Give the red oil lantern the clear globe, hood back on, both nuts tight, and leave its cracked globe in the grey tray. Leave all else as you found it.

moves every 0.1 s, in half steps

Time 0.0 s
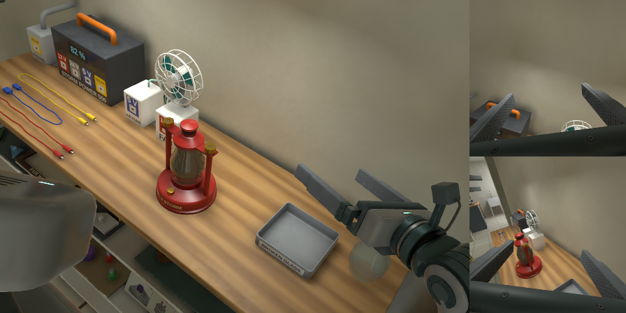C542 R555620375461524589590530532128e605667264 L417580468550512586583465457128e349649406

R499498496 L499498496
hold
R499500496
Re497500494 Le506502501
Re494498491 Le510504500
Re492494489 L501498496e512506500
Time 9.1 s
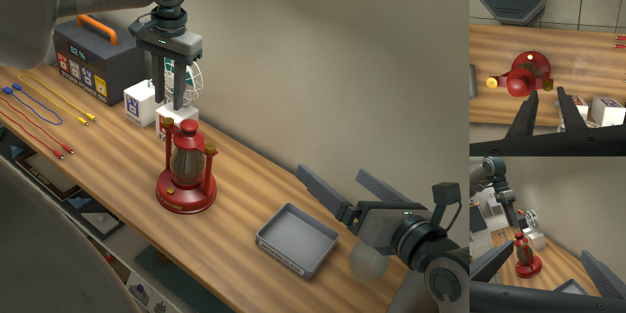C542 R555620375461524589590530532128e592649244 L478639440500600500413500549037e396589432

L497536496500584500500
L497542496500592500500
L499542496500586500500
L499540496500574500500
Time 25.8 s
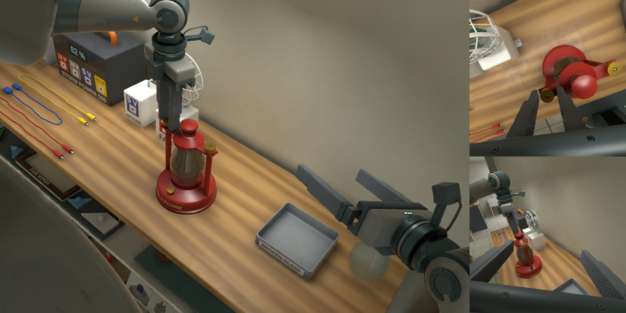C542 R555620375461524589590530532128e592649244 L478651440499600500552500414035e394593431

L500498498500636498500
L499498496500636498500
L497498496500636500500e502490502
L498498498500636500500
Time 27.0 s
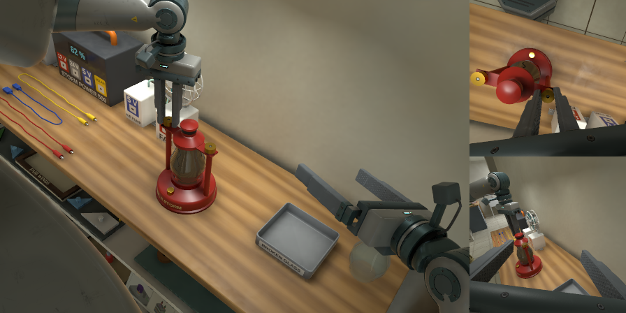C542 R555620375461524589590530532128e592649244 L478652440500600500404500528023e394592431

L502496498500396500500
L500496498500372500500
L500496498500366500500
L500496498500366500500
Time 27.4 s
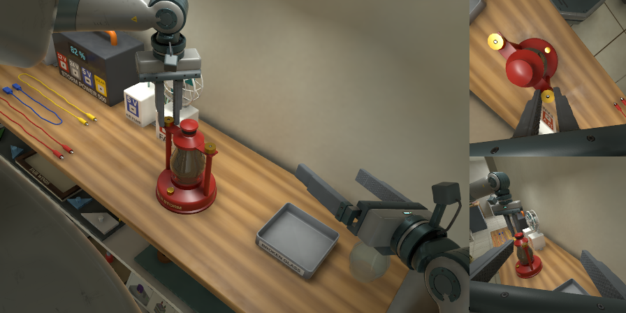C542 R555620375461524589590530532128e592649244 L478651440500600500408500460023e394592431

L499496496500366500500e506502501
L499496496500366500500
L499496496500366500500
L499496496500366500500
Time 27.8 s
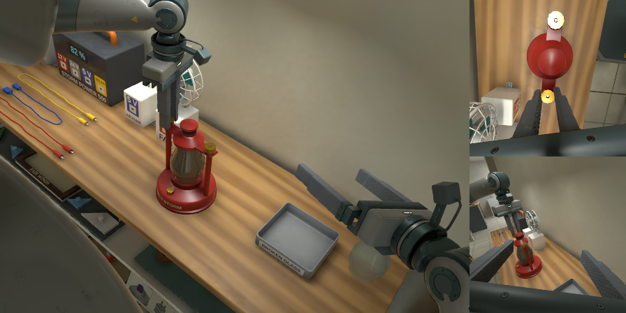C542 R555620376461524589590530532128e592649244 L478651440500600500468500405023e394593431

L499496496500366500500e504498501
L499496496500366500500
L499496496500366500500
L499496496500366500500
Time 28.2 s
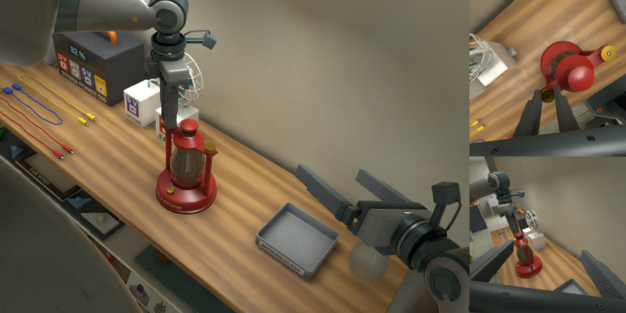C542 R555620375461524589590530532128e592649244 L478651440500600500540500408023e394593431

L499496494500366500500
L499496494500366500500
L499496494500366500500
L501496496500366500500
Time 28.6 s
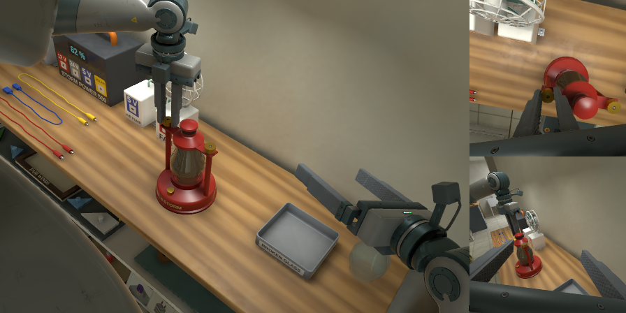C542 R555620376461524589590530532128e592649244 L478651440500600500597500478023e394594431

L501496496500366500500e506504501
L501494496500366500500
L501494496500366500500
L501492496500366500500
